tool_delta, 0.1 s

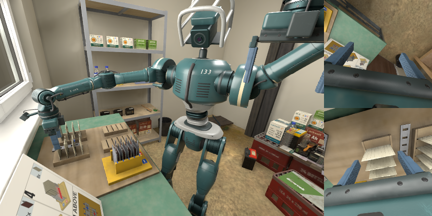R -453 394 555, 3 100 2, -51 0 86, 90. L 245 44 295, 0 100 0, 80 0 -59, 110. Base. Camera 1350, 2 36 93, 100 -5 0

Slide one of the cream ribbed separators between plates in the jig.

R500500500500500500460 B500500500
